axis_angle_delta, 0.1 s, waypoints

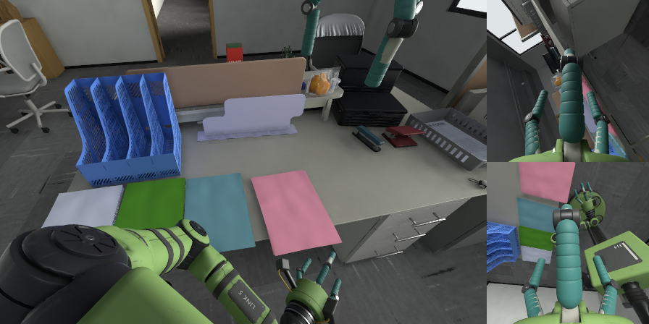R 406 78 1273, 0 0 -100, 0 -100 0, 102. L 405 -27 782, 96 -12 -25, -25 0 -97, 83. Camera 119 45 1364, 60 39 -70, 55 -84 0

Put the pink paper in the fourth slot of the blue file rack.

right position: 0.0 0.0 0.0; gripper: 10.2
left position: 0.1 0.3 -3.0; rotation: -0.38 -0.70 0.60 9.2
